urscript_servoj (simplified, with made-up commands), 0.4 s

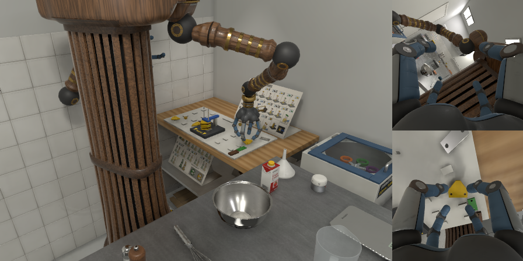R joints 79 81 -134 117 57 -57 -132, 431 -425 925, 0 0 -100, -100 -7 0, 66, tips 0 -43 179, 43 0 179, 0 43 178, -43 0 179. L joints -49 -36 51 141 136 -82 130, 258 92 1388, -25 -92 30, 38 19 90, 138, tips 0 79 179, 78 0 179, 0 -79 179, -78 0 179. Torso joints 573. Base. Camera -1034 -995 1714, 76 48 -44, 52 -85 -2
right: servoj([1.3795, 1.4128, -2.3421, 2.0404, 1.0010, -0.9936, -2.3091])
right: rq_move(169)
right: set_thumb([0.000, -0.043, 0.179])
right: set_index([0.043, 0.000, 0.179])
right: set_middle([0.000, 0.043, 0.178])
right: set_ring([-0.043, 0.000, 0.179])
left: servoj([-0.8476, -0.6328, 0.8874, 2.4616, 2.3684, -1.4322, 2.2741])
left: rq_move(75)
left: set_thumb([0.000, 0.079, 0.179])
left: set_index([0.078, 0.000, 0.179])
left: set_middle([0.000, -0.079, 0.179])
left: set_ring([-0.078, 0.000, 0.179])
set_torso([0.573])
set_base([0.000, 0.000, 0.0000])

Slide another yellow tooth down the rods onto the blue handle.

right: servoj([1.3742, 1.3984, -2.3543, 2.0278, 0.9872, -0.9869, -2.3118])
left: set_index([0.079, 0.000, 0.179])
left: set_ring([-0.079, 0.000, 0.179])
set_base([0.000, 0.000, 0.0003])
